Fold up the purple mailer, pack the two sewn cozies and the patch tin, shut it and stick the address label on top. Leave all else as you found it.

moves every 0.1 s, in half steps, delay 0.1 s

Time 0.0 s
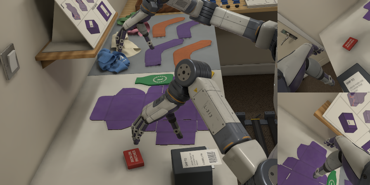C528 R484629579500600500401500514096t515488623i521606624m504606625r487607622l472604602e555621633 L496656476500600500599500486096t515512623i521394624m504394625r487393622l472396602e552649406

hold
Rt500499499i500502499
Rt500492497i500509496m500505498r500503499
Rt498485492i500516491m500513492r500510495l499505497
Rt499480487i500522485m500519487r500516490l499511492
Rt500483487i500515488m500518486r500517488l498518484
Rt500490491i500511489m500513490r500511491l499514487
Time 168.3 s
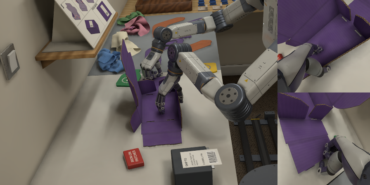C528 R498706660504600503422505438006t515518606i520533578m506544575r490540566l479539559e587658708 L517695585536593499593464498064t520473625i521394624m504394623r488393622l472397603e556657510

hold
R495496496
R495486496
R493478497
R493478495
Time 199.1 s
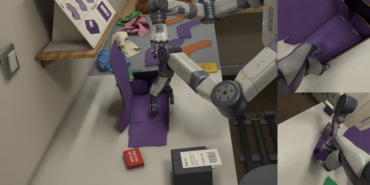C528 R513666638500600500494500400029t515525624i521568625m504569625r488570621l472571609e573645706 L509695585538593499592462494054t520468625i520396624m503401625r488393621l472397603e554656513

hold
hold
Li498509503m502489500r499502500
Li497514505m503486499
Li497512504m504484497r498503501
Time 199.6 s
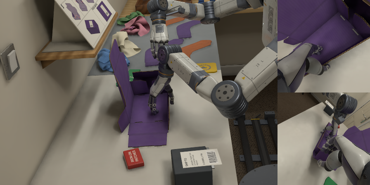C528 R513666638500600500494500400029t515525624i521568625m504569625r488570621l472571609e573645706 L509695585538592498592462494053t520467625i521397625m504401625r488394621l472397603e554656513

Lm504483497r499501500
Lt497512503i501497499m503483497r500499500
Lt496518503m501483497
Lt495518502m500483497r500499501
Lt495518499m499484497
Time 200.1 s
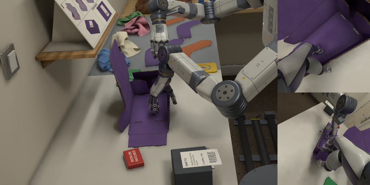C528 R513666638500600500494500400029t515525624i521568625m504569625r488570621l472571609e573645706 L510695585538592498592462495068t517483628i520401626m505399623r488393621l472397603e554656513

Lt496515498m497486498r499500502
Lt498508498m496489499
Lt500495500m495493500r499500501
Lt501497501m496497502r499500499
Lt502495501m497501503r500499498
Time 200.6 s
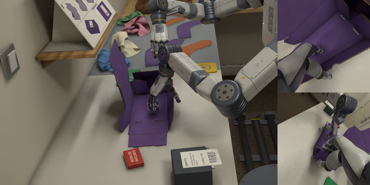C528 R513666639500600500494500400029t515525624i521568625m504569625r488570621l472571609e573645706 L509695585538593497592462495080t514493627i521401626m503396623r486394623l472397603e553655513

Lt502495501m499504504r502496496
Lt502495500m500506504r502498498
Lt502495500m501507504r501500500
Lt502495500m502506504
L511526493t501495501m503506504
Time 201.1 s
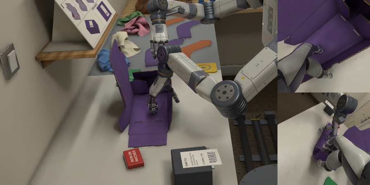C528 R512666638500600500494500400029t515525624i521568625m504569625r488570621l472571609e573645706 L508695585538593498592462494078t516493627i521401626m504399625r488392621l472397603e553655513

L509512493499502491500
L507498492500504496500
L496502494499504497500
L482508497t499501500i500499500m497487497r500500501
L482520502t499496500m496487497
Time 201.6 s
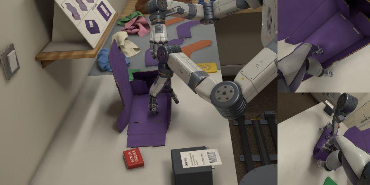C528 R512667638500600500494500400029t515525624i521568625m504569625r488570621l472571609e573645706 L508695584538593497592462493073t517491627i521400626m506404628r488393621l472397603e553655512

L491532501501500496500t499494500m495487497
L496534499t500494500i500499500m495483497
Lt501495500m497482497
Lt501495500m499482497r500501499
Lt501495500m501482497
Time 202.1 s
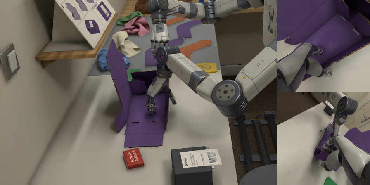C528 R513666638500600500494500400029t515525624i521568625m504569625r488570621l472571609e573645706 L506695585536593498593464492070t515487627i520402626m502403625r488394622l472397603e553655513

L500530496
Lt500502500m503488499r500499500
Lt501495501m504486498
L499526497m505484497
L501518498t500494501m505483497
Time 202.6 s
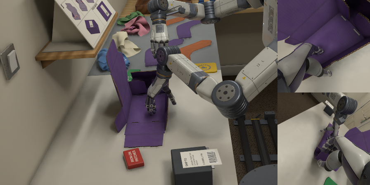C528 R513666638500600500494500400029t515525624i521568625m504569625r488570621l472571609e573645706 L506696584535594498593465492070t516486628i521402627m505400624r488393621l472397603e554655512

L507514498t500494500m504483497
L518514498t500496499m502485497
L527514497t498509499m497498502
L534516496t497520498m495504504
L536516494t497517498m493507505
